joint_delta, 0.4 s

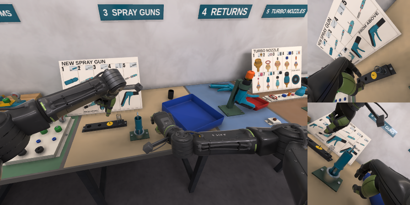R joints 72 46 -92 122 -1 -70 89, 537 -114 838, 56 7 -83, 82 11 56, 18, tips 15 30 124, 23 63 125, 7 63 125, -10 40 66, -22 39 60. L joints 91 13 -85 72 49 -96 64, 615 96 892, -6 27 -96, -97 -24 0, 6, tips 15 -32 124, 16 -61 125, 6 -44 74, -10 -40 66, -21 -39 59. Torso joints 297. Base. Head -11 35. Camera 109 -18 1282, 80 -16 -58, -20 -98 0

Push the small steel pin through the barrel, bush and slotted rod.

R500500500500500500500500t500500499i500500500m500501500r500500500l500500500 L503454467420483500447494t501488497i502513496m500500498r500499497l500500498 B500500500
